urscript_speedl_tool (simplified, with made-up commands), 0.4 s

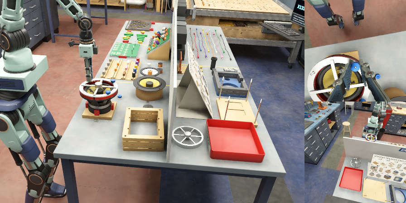R -293 661 1294, 0 100 0, -1 0 100, 23. Base. Camera 831, 2 53 85, 100 -4 0

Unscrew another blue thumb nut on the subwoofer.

speedl(in_tool([0.001, 0.005, 0.000, -0.02, 0.00, -0.19]), a=5)
rq_move(230)
set_base([0.000, 0.000, 0.000])
